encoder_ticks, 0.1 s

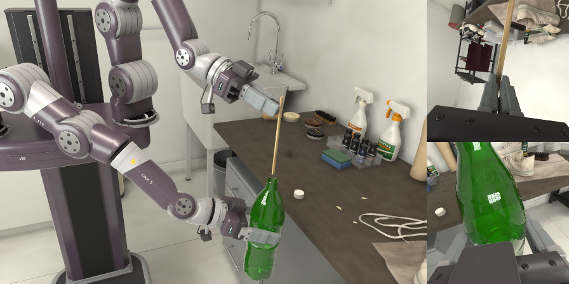R joints -56 80 33 18 -45 -28 35, 405 447 835, 23 92 -32, 97 -24 0, 82. L joints 36 -12 20 139 0 -37 0, 391 433 1138, 76 55 -35, -59 81 0, 9. Torso joints 696. Camera 922 102 1368, -83 31 -45, 34 94 3
1414,2953,2420,2250,1538,1735,2442,82,2460,1912,2279,3630,2048,1627,2050,9,696

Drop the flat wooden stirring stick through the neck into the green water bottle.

1414,2950,2424,2250,1539,1733,2440,73,2468,1923,2294,3630,2037,1601,2056,0,697
